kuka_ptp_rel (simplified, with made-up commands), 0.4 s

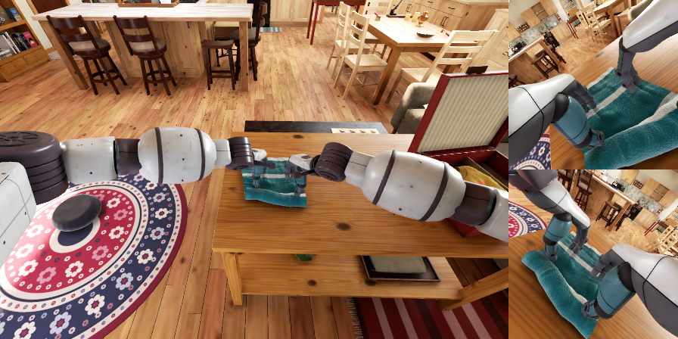R joints 80 50 -77 108 38 -55 56, 728 -147 843, 3 9 -100, 98 21 4, 63, tips 21 17 154, 30 100 155, 6 100 155. L joints 98 30 -101 94 39 -51 74, 782 -22 822, 1 -9 -100, -97 23 -3, 56, tips 21 -20 153, 30 -96 155, 6 -96 155. Torso joints 483. Base. Head 0 45. Camera 195 0 1449, 71 0 -71, 0 -100 0

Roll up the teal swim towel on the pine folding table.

R: PTP_REL {A1 -2.46, A2 1.99, A3 0.18, A4 4.54, A5 -4.99, A6 -0.39, A7 3.60}
R: GRIP(62.8)
L: PTP_REL {A1 0.15, A2 0.03, A3 0.06, A4 0.10, A5 0.06, A6 -0.09, A7 -0.03}
L: GRIP(55.5)
SET_torso({t1 -0.9})
